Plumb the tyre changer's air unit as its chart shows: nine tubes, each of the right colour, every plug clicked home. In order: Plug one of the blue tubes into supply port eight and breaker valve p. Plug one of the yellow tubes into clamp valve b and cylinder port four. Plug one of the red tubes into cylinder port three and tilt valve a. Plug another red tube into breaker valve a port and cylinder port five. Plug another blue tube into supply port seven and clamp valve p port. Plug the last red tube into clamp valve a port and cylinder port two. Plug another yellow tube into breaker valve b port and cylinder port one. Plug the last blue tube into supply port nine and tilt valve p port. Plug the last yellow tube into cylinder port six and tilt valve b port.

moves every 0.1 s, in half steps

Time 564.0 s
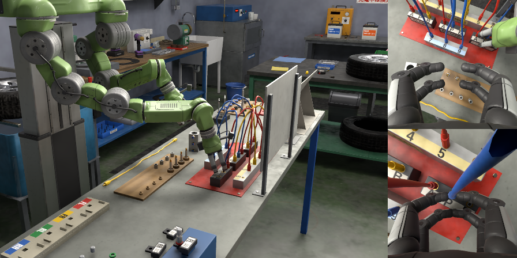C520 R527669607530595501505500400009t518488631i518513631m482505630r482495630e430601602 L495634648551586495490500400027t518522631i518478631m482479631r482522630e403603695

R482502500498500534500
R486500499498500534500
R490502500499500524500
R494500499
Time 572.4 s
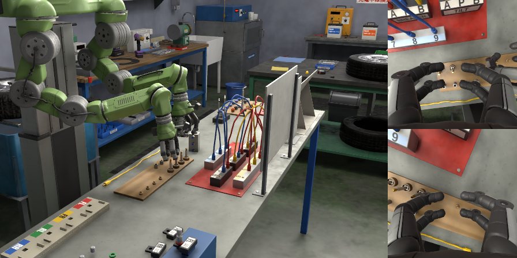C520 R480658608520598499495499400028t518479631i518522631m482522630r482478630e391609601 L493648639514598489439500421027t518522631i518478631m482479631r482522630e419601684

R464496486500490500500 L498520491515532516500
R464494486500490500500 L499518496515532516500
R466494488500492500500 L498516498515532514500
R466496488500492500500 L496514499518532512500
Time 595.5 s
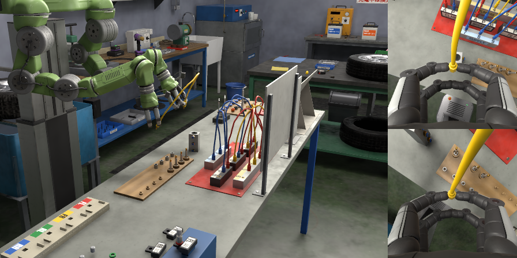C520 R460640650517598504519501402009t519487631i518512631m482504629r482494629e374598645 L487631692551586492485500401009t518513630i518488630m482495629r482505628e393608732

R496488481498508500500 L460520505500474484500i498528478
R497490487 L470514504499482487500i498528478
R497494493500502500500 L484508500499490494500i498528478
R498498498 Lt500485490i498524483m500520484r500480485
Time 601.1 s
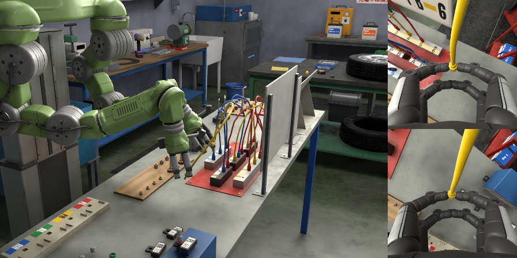C520 R493638530517598503515500401009t519487631i518512631m482504629r482494629e408597529 L515635576559581499499500400009t519513630i518488630m482495629r482506629e420610621

Ri502471475
Rt499519485i503471475
Ri503471475
Ri503471476
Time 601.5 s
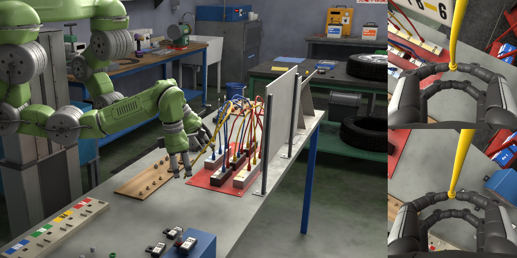C520 R493638531517598503515500401009t519487631i518512631m482504629r482494629e408597529 L515635577559581499499500400009t519513630i518488630m482495629r482506629e420610621

Rt500519486i503471475
Ri503470475
Ri503470475
Ri503470475
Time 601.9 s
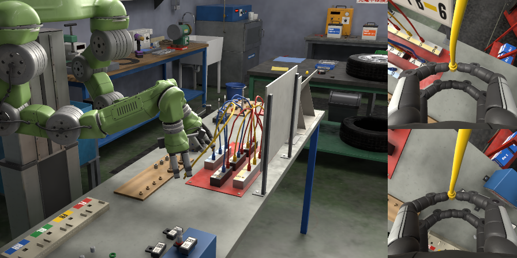C520 R493638531517598503515500401009t518487631i518512631m482504629r482494629e408597529 L515635577559581499499500400009t519513630i518488630m482495629r482506629e420610621

Ri503470475
Ri503470475
Ri503470475
Ri503470475
Ri502470475
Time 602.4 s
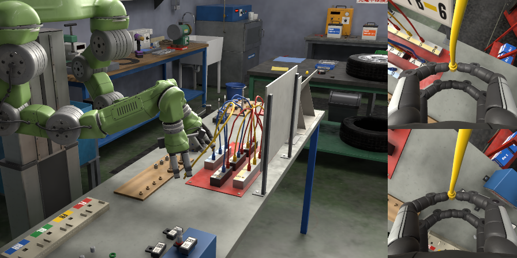C520 R493638531517598503515500401009t518488631i518512631m482504629r482494629e408597529 L515635577559581499499500400009t519513630i518488630m482495629r482506629e420610621

Ri502470475
Ri502470475
Ri502470475
Ri502470475
Ri502470475
Ri502470475
Ri502470475
R500500502i502470475 L512506503500500502500
R501502504i502470475 L530516505501498506500
R505504507i502470475 L556530506499498512500
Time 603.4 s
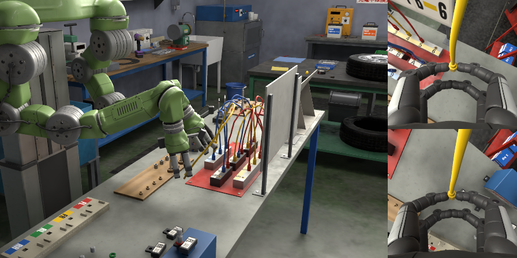C520 R493638531517598503515500401009t518488631i518512631m482504629r482494629e408598529 L518637577557582500499500400009t519513630i518488630m482495629r482506629e422610619

R506506510500500498500i502470475 L578538509500502516500t499491495i501516490m500513491r500487492
R508506512i502470475 L590542512500508516500t499489494i501518488m500515489r500485490
R508508512i502470475 L593540513500514516500t499487492i501521485m500518486r500482487
R505508513i502470475 L590542520501518515500t500485490i501524483m500520484r500480485
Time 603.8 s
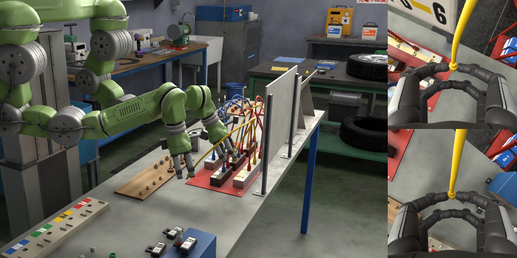C520 R495640533518598503515500401009t518488631i518512631m482504629r482494629e409598529 L537646579546589498494500400009t518513630i518488630m482495629r482505629e439610611

R503508515i502470475 L583542531500516510500t500483488i501526480m500523481r500477482
R501506515i502470475 L559548548499502506500t501482487i500527478m500524479r500476480
R501506515i502470475 L530556566500484502500
R499506512i502470475 L506554563500478498500
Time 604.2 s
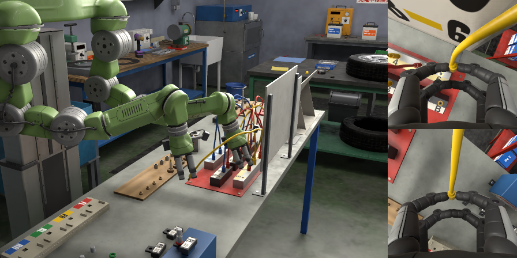C520 R496642536518598503515500401009t518488631i518512631m482504629r482494629e410599530 L549656587540592496491500400009t518513630i518488630m482495629r482505628e450610610

R498504510500500502500i502470475 L493544548501480496500
Ri502470475 L492528527501488496500t499482488m500524480
Ri502470475 L495510511t499486491i501522484m500519485r500481486
Ri502470475 L498500502500498498500t499489494i501518489m500515490r500486491
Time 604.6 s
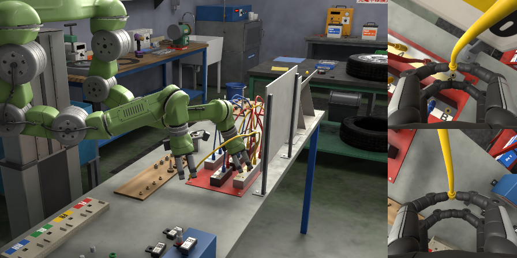C520 R496643538517599503515500401009t518487631i518512631m482504629r482494629e411599531 L550664596542591501502500400009t519513630i518488630m482495629r482505629e448613612

R498500500i502470475 Lt499492496i501514492m500511493r500490494
Ri502470475 Li501514492
Ri502470475 L496498499i501513491
Ri502470475
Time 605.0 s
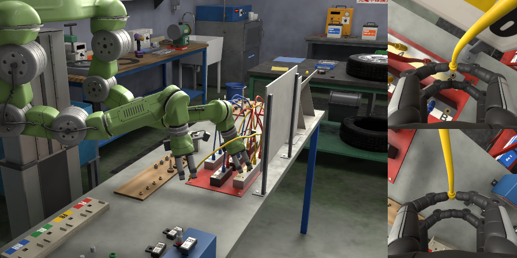C520 R497643538517599503515500401009t518487631i518512631m482504629r482494629e411599531 L550664596542591501503500400009t518514630i518488630m482495629r482506629e448613612

Ri502470475
Ri502470475 L496500499
Ri502470475 L488510499
Ri502470475 L480520500500500498500
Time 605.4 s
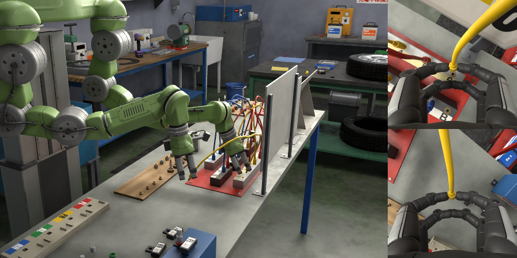C520 R497643538517599503515500401009t518487631i518512631m482504629r482494629e411599531 L548665596542591501503500400009t518514630i518488630m482495629r482506629e447613612

Ri502470475 L482522500
Ri502470475 L488516499
Ri502470475 L494510499
Ri502470475 L494510499
